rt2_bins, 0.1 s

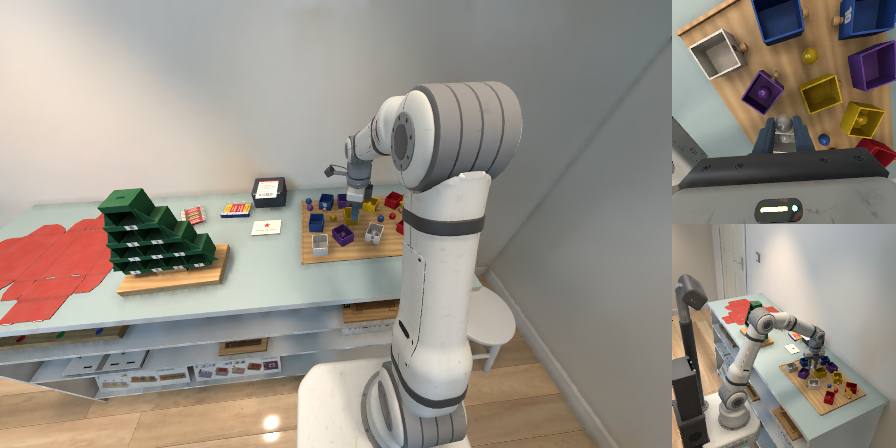R 550 26 96, 0 0 -100, 95 -30 0, 25. Base. Camera 5 142 584, 72 -7 -69, -9 -100 0

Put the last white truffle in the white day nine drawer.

0 119 148 125 129 127 143 203 128 128 128
